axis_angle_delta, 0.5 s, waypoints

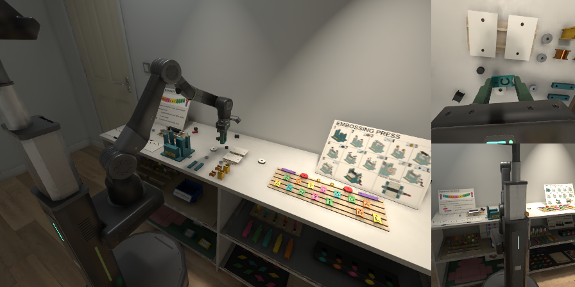R 609 -203 94, 0 0 -100, -98 -18 0, 45. Base. Camera -313 -696 654, 75 45 -49, 52 -86 1

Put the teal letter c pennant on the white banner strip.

position: -3.1 15.3 8.6; rotation: 0.41 -0.10 -0.91 1.5; gripper: 3.5
base: 0.0 -0.1 0.0
